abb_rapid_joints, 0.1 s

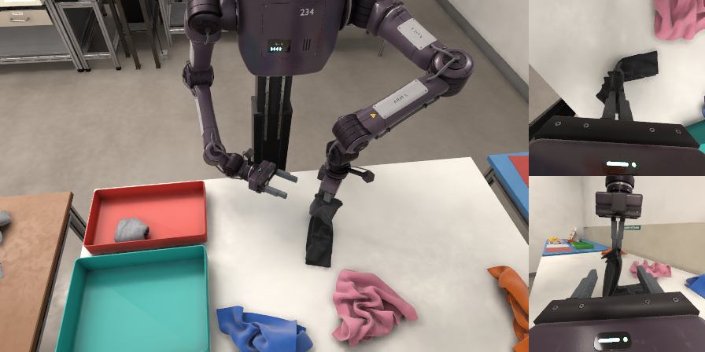R joints -25 10 -7 89 -50 26 156, 359 -13 973, 57 82 5, 81 -57 14, 72. L joints 83 29 -104 99 -73 -10 35, 432 96 1008, 0 0 -100, 82 -58 0, 5. Torso joints 914. Base. Camera 991 -198 1873, -60 10 -79, 13 99 3
T_ROB_R: MoveAbsJ [-25.1,10.5,-7.4,89.2,-49.6,26.2,155.8], vmax, fine, tool0;
T_ROB_R: g_MoveTo 72.4;
T_ROB_L: MoveAbsJ [82.8,28.9,-104.5,99.4,-73.4,-9.5,34.9], vmax, fine, tool0;
T_ROB_L: g_MoveTo 4.7;
Set_torso [914.3];
Set_base [0.0,0.0,0.0];

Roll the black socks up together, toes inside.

T_ROB_R: MoveAbsJ [-23.9,8.9,-8.4,88.3,-49.1,24.9,156.2], vmax, fine, tool0;
T_ROB_R: g_MoveTo 84.3;
T_ROB_L: g_MoveTo 4.9;
Set_base [0.0,-0.2,0.0];
